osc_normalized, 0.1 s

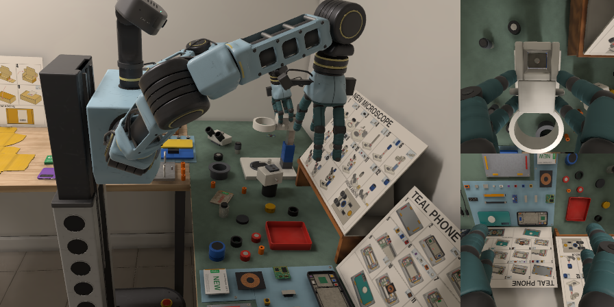R 443 -358 1227, 0 0 -100, 0 100 0, 112, tips 19 -66 131, 19 66 131, -19 66 131, -19 -66 131. L 561 253 1029, 26 1 -97, 0 -100 -1, 42, tips 19 28 130, 19 -29 131, -19 -27 131, -19 26 130. Base. Camera 169 -1008 1530, 14 88 -46, 99 -12 7

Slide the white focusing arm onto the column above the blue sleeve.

[0.000, 0.000, 0.000, 0.000, 0.000, 0.000, -1.00, 0.000, 0.000, 0.000, 0.000, 0.000, 0.000, 0.000, 0.000, 0.000, 0.000, 0.000, 0.000, -0.001, 0.000, -0.014, 0.000, 0.000, 0.000, 0.51, 0.000, 0.000, 0.000, 0.000, 0.000, 0.000, 0.000, 0.000, 0.000, 0.000, 0.000, 0.000, 0.000, 0.000, 0.000]
